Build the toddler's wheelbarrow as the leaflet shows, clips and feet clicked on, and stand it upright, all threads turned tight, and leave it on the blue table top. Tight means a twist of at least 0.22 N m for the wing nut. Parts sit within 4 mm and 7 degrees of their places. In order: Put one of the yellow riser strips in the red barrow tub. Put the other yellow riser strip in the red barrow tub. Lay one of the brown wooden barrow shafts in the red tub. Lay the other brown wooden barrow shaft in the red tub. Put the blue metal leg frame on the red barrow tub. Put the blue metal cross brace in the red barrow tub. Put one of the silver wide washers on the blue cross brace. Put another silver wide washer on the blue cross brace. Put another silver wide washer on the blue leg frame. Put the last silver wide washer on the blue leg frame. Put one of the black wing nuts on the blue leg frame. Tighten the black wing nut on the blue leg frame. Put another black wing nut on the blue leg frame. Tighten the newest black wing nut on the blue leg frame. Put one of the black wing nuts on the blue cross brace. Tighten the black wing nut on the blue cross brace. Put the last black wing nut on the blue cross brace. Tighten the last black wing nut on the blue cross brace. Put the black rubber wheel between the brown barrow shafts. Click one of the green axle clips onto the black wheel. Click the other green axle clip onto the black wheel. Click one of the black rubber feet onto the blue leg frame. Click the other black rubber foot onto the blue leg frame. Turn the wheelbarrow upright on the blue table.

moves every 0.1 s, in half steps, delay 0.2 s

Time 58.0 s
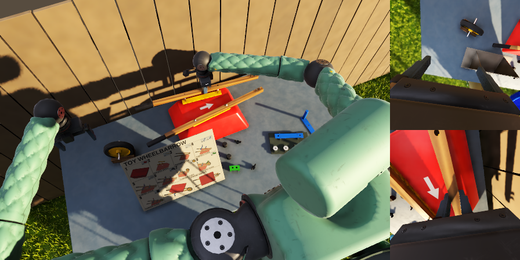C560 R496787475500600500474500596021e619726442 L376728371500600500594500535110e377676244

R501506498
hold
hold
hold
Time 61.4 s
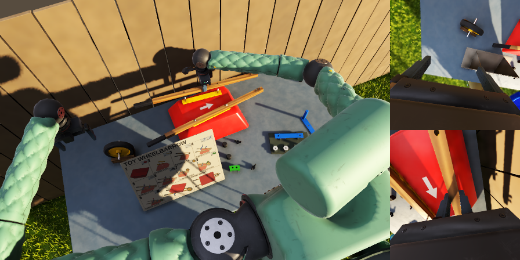C560 R496785477500600500474500597021e618725442 L376729371500600500594500535110e377676244

R503506495
R501506498
R501508498
hold
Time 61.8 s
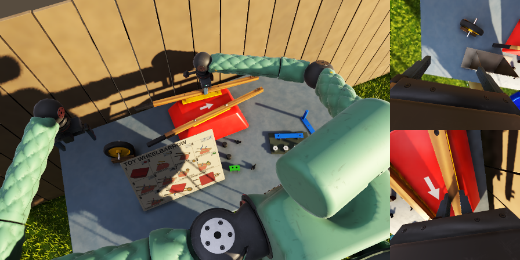C560 R496788474500600500474500596021e619727441 L376728371500600500594500535110e377676244

R503498499
hold
hold
R503504499
R503514499
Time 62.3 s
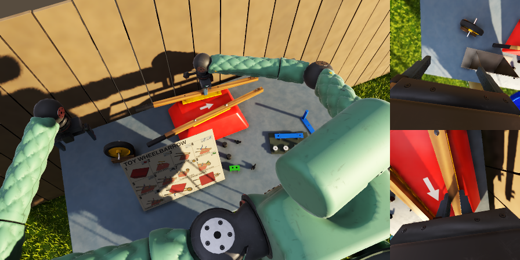C560 R496789474500600500474500597021e619727441 L376729371500600500594500535110e377676244

R503522499
R503522499
R503520499
R503516499
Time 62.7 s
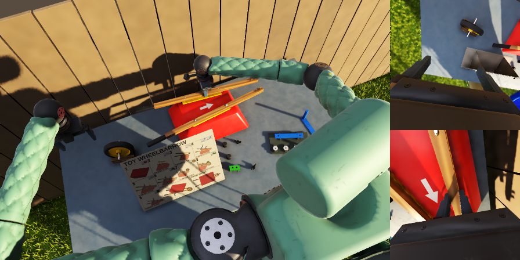C560 R496793474500600500474500597021e619729440 L376728371500600500594500535110e377676244

R503508499
hold
hold
hold
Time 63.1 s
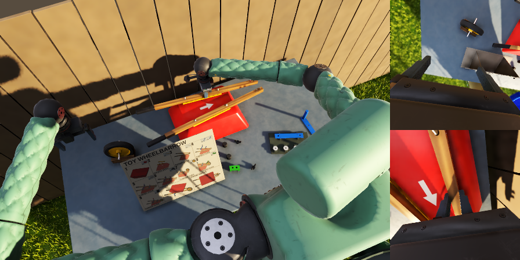C560 R496796474500600500474500596021e618730440 L376728371500600500594500535110e377676244

R503494499
R503482499
R503468499
R503458499
R502454496
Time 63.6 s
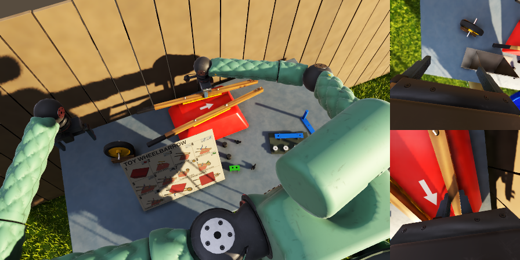C560 R496794474500600500474500597021e618730440 L376729372500600500594500535110e376676244

R501458498
R500464504
R499472511
R497482519
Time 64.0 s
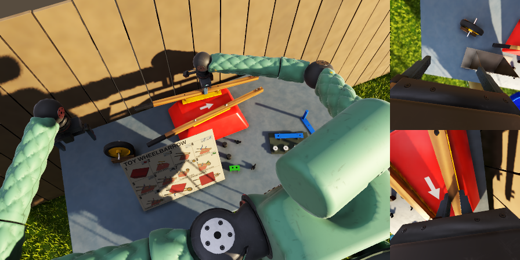C560 R496786475500600500474500596021e619727441 L376728371500600500594500535110e377676244

R496490520
R500496513
hold
hold
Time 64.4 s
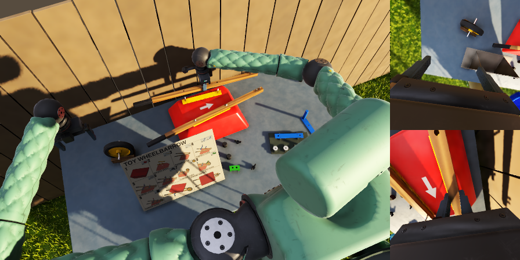C560 R495784478500600500474500596021e617725442 L376729371500600500594500535110e377676244

R503494499
hold
hold
R503502490
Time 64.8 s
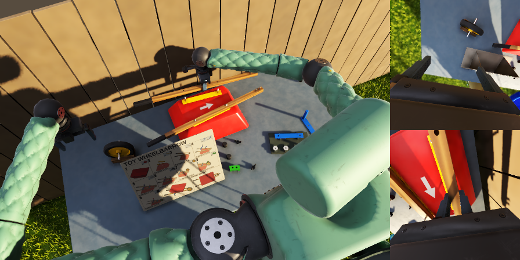C560 R495784479500600500474500596021e617724442 L376728371500600500594500535110e377676244

R505506482
R508510477
R507510479
R506508485
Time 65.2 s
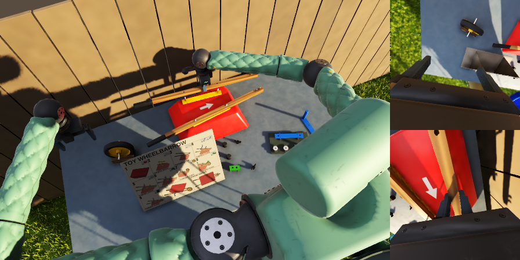C560 R495785477500600500474500597021e618725442 L376729371500600500594500535110e377676244

R503504495
R501506498
R501508498
hold
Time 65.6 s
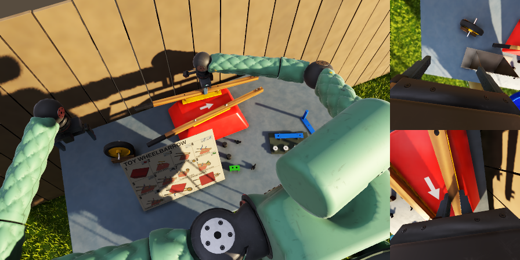C560 R496788474500600500474500597021e619727441 L376728371500600500594500535110e377676244

R503498499
hold
hold
R503504499
R503514499
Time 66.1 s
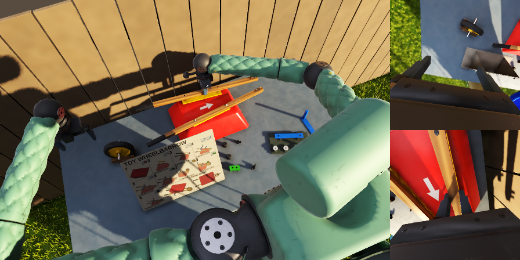C560 R496789474500600500474500596021e619728441 L376728371500600500594500535110e377676244

R501522498
R501522498
R504520497
R504516497
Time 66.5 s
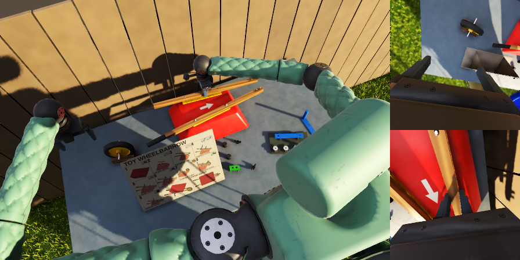C560 R496793474500600500474500597021e618729440 L376728371500600500594500535110e377676244

R503508499
hold
hold
hold
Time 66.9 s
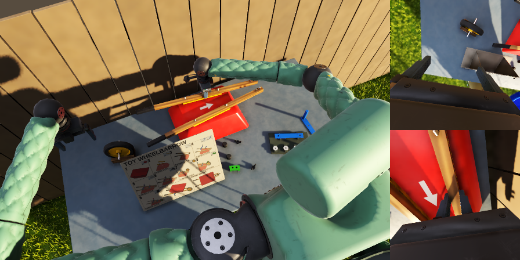C560 R496796474500600500474500596021e618730440 L376728371500600500594500535110e377676244

R503492499
R503480499
R503466499
R503460499
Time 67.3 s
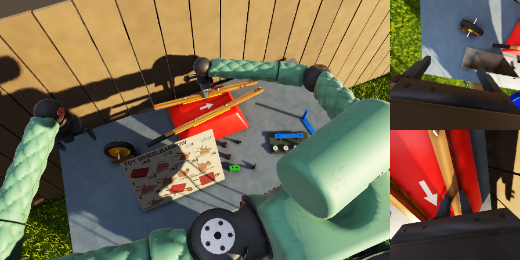C560 R496795474500600500474500596021e618730440 L376729371500600500594500535110e377676244

R504458497
R501460498
R500466504
R498470512
